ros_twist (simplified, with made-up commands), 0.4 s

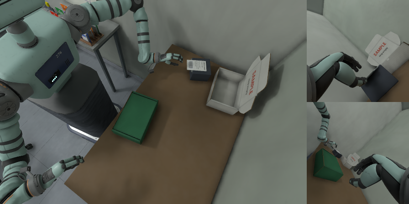R 403 -299 963, 37 53 -76, 43 63 65, 20, tips 12 23 104, 18 56 105, 4 56 105. L 583 377 873, 84 26 -47, -46 -11 -88, 27, tips 12 -20 105, 18 -60 105, 3 -59 105. Base. Camera 672 -227 1574, -16 40 -90, 92 40 1

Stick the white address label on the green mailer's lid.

right_twist: {linear: {x: 0.000, y: 0.000, z: 0.000}, angular: {x: 0.00, y: 0.00, z: 0.00}}
right_gripper: {position: 0.021}
right_thumb: {thumb_x: 0.000, thumb_y: 0.000, thumb_z: 0.000}
right_index: {index_x: 0.000, index_y: 0.000, index_z: 0.000}
right_middle: {middle_x: 0.000, middle_y: 0.000, middle_z: 0.000}
left_twist: {linear: {x: 0.007, y: 0.014, z: -0.003}, angular: {x: -0.05, y: 0.02, z: 0.04}}
left_gripper: {position: 0.027}
left_thumb: {thumb_x: 0.000, thumb_y: 0.000, thumb_z: 0.000}
left_index: {index_x: 0.000, index_y: 0.000, index_z: 0.000}
left_middle: {middle_x: 0.000, middle_y: 0.000, middle_z: 0.000}
cmd_vel: {linear: {x: 0.000, y: 0.000}, angular: {z: 0.000}}
